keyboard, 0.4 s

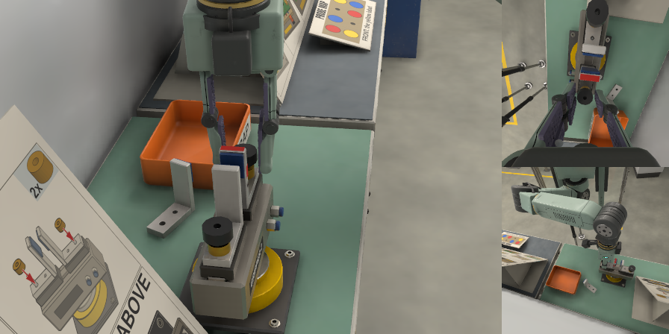R -26 386 610, 0 100 0, -100 0 6, 32. Camera 523, -3 56 83, 100 5 0

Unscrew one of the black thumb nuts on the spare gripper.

> x32
